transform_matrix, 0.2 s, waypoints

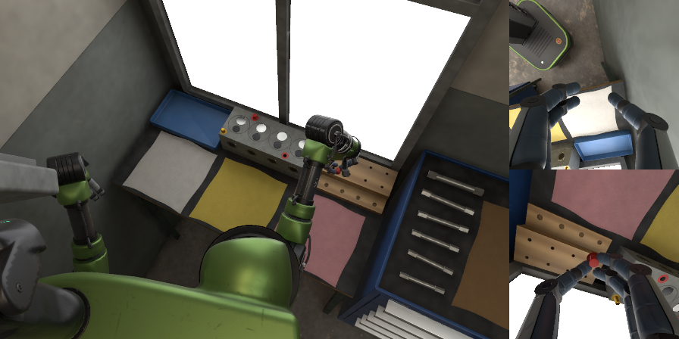R 489 -472 160, 1 4 -100, 2 100 4, 3, tips 0 -12 145, 12 12 147, -12 4 145. L 468 268 214, 0 0 -100, 76 64 0, 40, tips 0 29 146, 12 -28 147, -12 -28 147. Base. Camera -28 -263 1247, 44 4 -90, -6 -100 -7
right matrix: -1.000 0.018 0.011 0.489 0.018 0.999 0.039 -0.472 -0.011 0.039 -0.999 0.160; gripper: 0.003; thumb: 0.000 -0.012 0.145; index: 0.012 0.012 0.147; middle: -0.012 0.004 0.145
left matrix: -0.645 0.764 0.000 0.468 0.764 0.645 0.001 0.268 0.000 0.001 -1.000 0.214; gripper: 0.040; thumb: 0.000 0.029 0.146; index: 0.012 -0.028 0.147; middle: -0.012 -0.028 0.147
base: 0.000 0.000 0.000

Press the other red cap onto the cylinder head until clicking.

right matrix: -1.000 0.005 0.012 0.534 0.005 0.999 0.045 -0.394 -0.012 0.045 -0.999 0.169; gripper: 0.000; thumb: 0.000 -0.010 0.144; index: 0.012 0.005 0.145; middle: -0.012 0.005 0.146
left matrix: -0.644 0.765 0.002 0.468 0.765 0.644 0.003 0.268 0.001 0.003 -1.000 0.213
base: 0.000 0.000 0.001
